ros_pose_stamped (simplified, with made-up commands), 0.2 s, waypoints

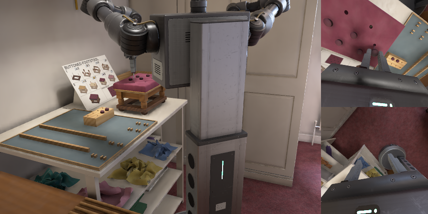R 430 -399 253, 0 0 -100, -93 -36 0, 75. L 529 161 244, -1 0 -100, -86 52 1, 21. Base. Camera -1024 529 575, 89 -30 -33, -33 -94 -3
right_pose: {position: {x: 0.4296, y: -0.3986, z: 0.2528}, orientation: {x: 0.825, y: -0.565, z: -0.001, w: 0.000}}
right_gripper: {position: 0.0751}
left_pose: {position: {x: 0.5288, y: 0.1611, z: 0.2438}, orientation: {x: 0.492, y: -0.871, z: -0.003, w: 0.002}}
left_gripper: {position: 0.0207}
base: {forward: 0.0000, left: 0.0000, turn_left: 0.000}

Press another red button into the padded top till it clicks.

right_pose: {position: {x: 0.4297, y: -0.3987, z: 0.2527}, orientation: {x: 0.825, y: -0.565, z: -0.001, w: 0.000}}
left_pose: {position: {x: 0.5291, y: 0.1626, z: 0.2313}, orientation: {x: 0.492, y: -0.871, z: -0.003, w: 0.002}}
left_gripper: {position: 0.0117}
